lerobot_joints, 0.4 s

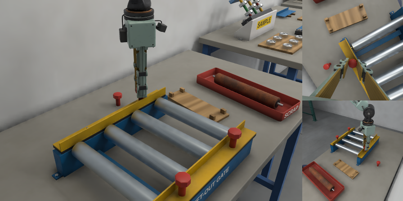R joints -26 50 82 0 48 152, 847 399 148, 0 0 -100, -81 59 0, 33. Torso joints 151. Base. Camera 224 1004 611, 59 -62 -51, -73 -69 -1
{"j1.pos": -26.0, "j2.pos": 49.8, "j3.pos": 81.6, "j4.pos": 0.1, "j5.pos": 48.4, "j6.pos": 151.9, "grip.pos": 19, "t1.pos": 151.1, "forward.pos": 0.0, "left.pos": 0.0, "turn_left.pos": 0.0}

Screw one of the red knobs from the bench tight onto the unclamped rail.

{"j1.pos": -26.0, "j2.pos": 49.7, "j3.pos": 81.6, "j4.pos": 0.1, "j5.pos": 48.5, "j6.pos": 167.9, "grip.pos": 0, "t1.pos": 151.2, "forward.pos": -0.1, "left.pos": -0.2, "turn_left.pos": 0.0}
